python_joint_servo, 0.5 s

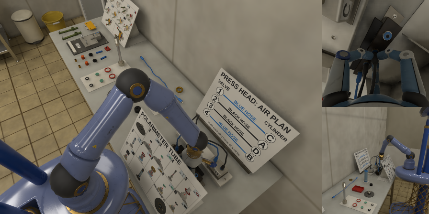R joints -13 49 -37 111 50 38 125, 471 -123 57, 0 1 -100, -100 4 0, 9, tips 0 -14 132, 11 6 132, -10 6 132. Torso joints 594. Base. Camera 160 -317 982, 35 47 -81, 80 -60 0
arm.servo_j([-0.223, 0.859, -0.653, 1.943, 0.871, 0.658, 2.186])
arm.gripper.move(0.009)
arm.move_thumb(0.000, -0.014, 0.132)
arm.move_index(0.011, 0.006, 0.132)
arm.move_middle(-0.010, 0.006, 0.132)
torso.move(0.594)
base.move(0.000, 0.000, 0.000)

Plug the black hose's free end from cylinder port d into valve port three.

arm.servo_j([-0.205, 0.889, -0.623, 1.937, 0.899, 0.629, 2.167])
arm.gripper.move(0.000)
arm.move_thumb(0.000, 0.001, 0.121)
arm.move_index(-0.008, -0.004, 0.115)
arm.move_middle(0.009, -0.005, 0.115)
